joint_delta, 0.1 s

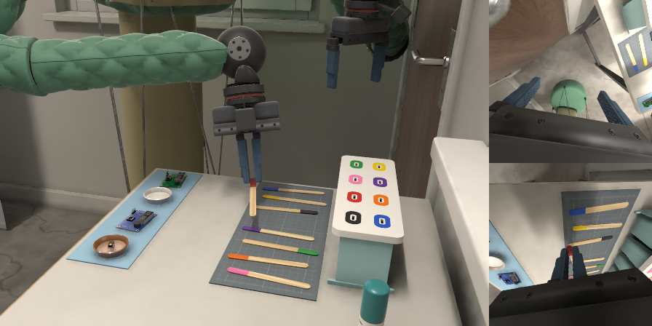R joints 36 40 -60 112 -149 88 -88, 703 -168 50, 34 -7 -94, 53 84 13, 9. L joints 33 31 -44 119 50 -116 58, 629 121 172, 0 0 -100, 0 -100 0, 110. Torso joints 825. Camera 1313 -558 382, -78 48 -39, 52 86 1

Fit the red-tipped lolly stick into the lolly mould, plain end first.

R489500544501549484546497
